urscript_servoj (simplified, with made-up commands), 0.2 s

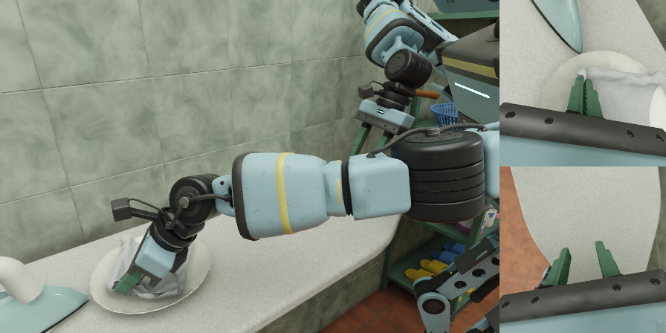R joints 152 3 -111 120 -90 56 70, 379 65 1008, 36 18 -92, 70 -70 14, 40. L joints 110 33 -100 40 77 -40 -150, 793 429 908, 65 15 -74, 21 -98 -1, 2. Torso joints 420. Camera 504 785 1287, 18 -90 -40, -98 -19 -3
right: servoj([2.6551, 0.0551, -1.9352, 2.0882, -1.5777, 0.9716, 1.2233])
right: rq_move(163)
left: servoj([1.9212, 0.5678, -1.7537, 0.6957, 1.3438, -0.6944, -2.6121])
left: rq_move(249)
set_torso([0.420])

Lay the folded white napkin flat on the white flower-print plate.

left: servoj([1.9177, 0.5838, -1.7497, 0.7047, 1.3450, -0.6902, -2.6203])
left: rq_move(231)
